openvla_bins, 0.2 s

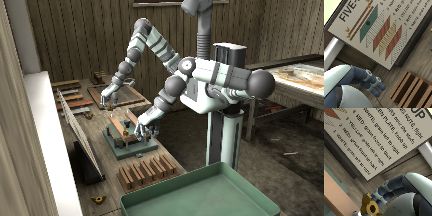R -246 -2 1193, 2 92 40, -90 19 -39, 16, tips 12 23 104, 19 52 105, 5 52 105, -9 36 47. L -47 98 864, 3 91 40, 96 -14 24, 32, tips 13 -17 104, 20 -62 105, 5 -62 105, -8 -34 55. Base. Camera 611, -3 -92 -40

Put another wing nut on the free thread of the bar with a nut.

128 135 132 127 129 125 3 128 128 128 128 128 128 128 128 128 128 128 128 128 128 128 128 128 128 100 128 128 128 128 128 128 128 128 128 128 128 128 128 128 128
